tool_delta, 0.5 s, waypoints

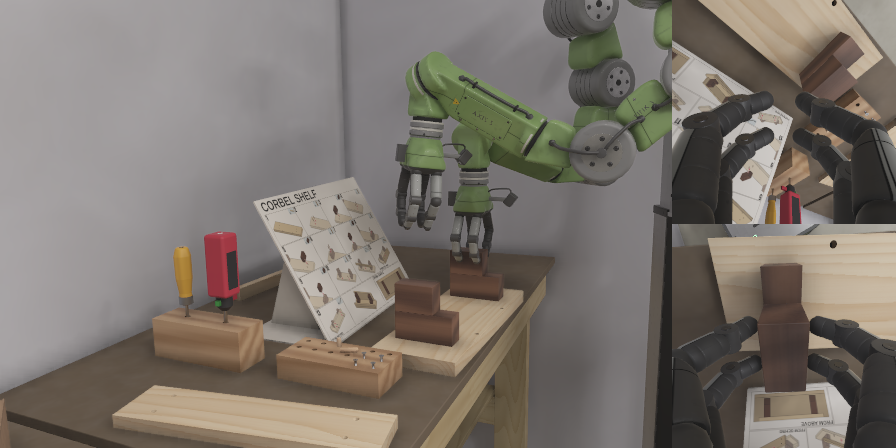R 276 307 1298, -2 100 -2, -50 -2 -87, 40, tips 20 -28 142, 18 28 143, -18 28 143, -18 -28 143. L 136 198 1129, -14 99 -2, 17 0 -98, 18, tips 19 17 146, 18 -17 147, -18 -17 147, -18 16 147. Base. Camera 420, -1 17 98, 100 4 0

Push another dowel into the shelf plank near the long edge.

R500499500500500500513t498493504i500506504m500506503r500494503 L499501501500500500501t500499500i500500500m500500500r500500500 B500500500
